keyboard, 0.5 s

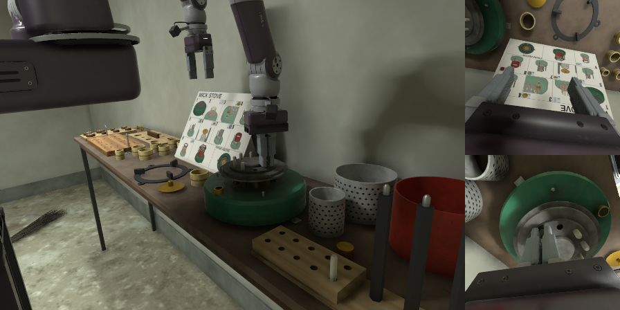R 71 221 690, 0 100 0, -98 0 -22, 8. L -106 14 1005, 1 100 -1, -60 1 80, 94. Base. Camera 352, -2 28 96, 100 6 0

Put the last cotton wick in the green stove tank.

R> a1 r2 z15
